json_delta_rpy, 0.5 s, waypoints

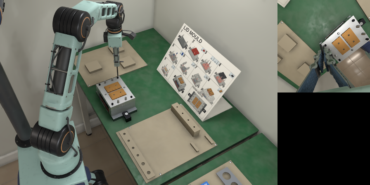R 363 429 181, 0 0 -100, -30 -95 0, 4. Base. Camera 115 -566 1059, 23 64 -73, 94 -33 1

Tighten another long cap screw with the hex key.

{"arm": {"position": {"x": -6.2, "y": 0.4, "z": -0.1}, "rotation": {"roll": 0.2, "pitch": 0.3, "yaw": 43.9}, "grip": 0.00}, "base": {"forward": 0.0, "left": -0.1, "turn_left": 0.0}}
